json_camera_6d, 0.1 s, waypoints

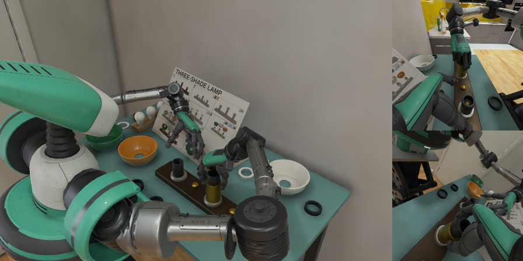R 53 164 1019, 1 82 57, -87 -28 42, 45, tips 16 13 124, 24 73 125, 6 73 125, -10 43 56, -22 42 51. L -49 70 1129, -30 95 2, -86 -28 42, 96, tips 15 12 123, 24 -104 125, 6 -106 125, -10 -40 66, -21 -39 60. Base. Camera 823, -1 -82 -57
{"right": {"position": [0.053, 0.164, 1.019], "rotation": [-0.501, 0.495, -0.710, -0.865, -0.276, 0.418], "gripper": 0.045, "thumb": [0.016, 0.013, 0.124], "index": [0.024, 0.073, 0.125], "middle": [0.006, 0.073, 0.125], "ring": [-0.010, 0.043, 0.056], "little": [-0.022, 0.042, 0.051]}, "left": {"position": [-0.049, 0.070, 1.129], "rotation": [-0.406, -0.106, -0.908, -0.864, -0.279, 0.419], "gripper": 0.096, "thumb": [0.015, 0.012, 0.123], "index": [0.024, -0.104, 0.125], "middle": [0.006, -0.106, 0.125], "ring": [-0.010, -0.040, 0.066], "little": [-0.021, -0.039, 0.060]}, "base": [0.000, 0.000, 0.000]}

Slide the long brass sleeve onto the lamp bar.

{"right": {"position": [0.053, 0.164, 1.019], "rotation": [-0.495, 0.496, -0.713, -0.869, -0.272, 0.414], "gripper": 0.065, "thumb": [0.015, 0.005, 0.124], "index": [0.023, 0.086, 0.125], "middle": [0.006, 0.086, 0.125], "ring": [-0.010, 0.042, 0.060], "little": [-0.022, 0.041, 0.054]}, "left": {"position": [-0.049, 0.070, 1.129], "rotation": [-0.407, -0.101, -0.908, -0.865, -0.278, 0.418], "gripper": 0.096, "thumb": [0.015, 0.012, 0.123], "index": [0.024, -0.105, 0.125], "middle": [0.006, -0.106, 0.125], "ring": [-0.010, -0.040, 0.065], "little": [-0.021, -0.040, 0.059]}, "base": [0.000, 0.000, 0.000]}
